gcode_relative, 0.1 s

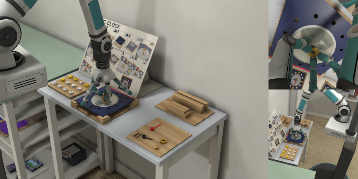R 484 80 46, 0 0 -100, 18 98 0, 21, tips 0 -19 132, 111 -36 131, 11 15 132, -11 15 132, -108 -36 133. Base. Camera -260 -1207 923, 50 71 -49, 81 -58 -1

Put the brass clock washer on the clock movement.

G91 G1 X0.2 Y-0.3 Z-3.6 A0.0 B0.0 C0.0 S6.3
